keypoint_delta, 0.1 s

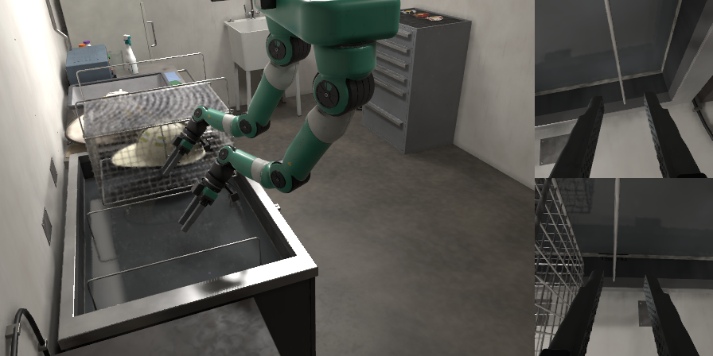R -415 780 1485, -63 72 -27, 33 -6 -94, 40. L -292 779 1132, -62 72 -30, 33 -11 -94, 40. Base. Camera 1686, -3 49 87, 100 6 0

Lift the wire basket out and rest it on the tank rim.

R500527500500500500500500500 L500526500 B500500500
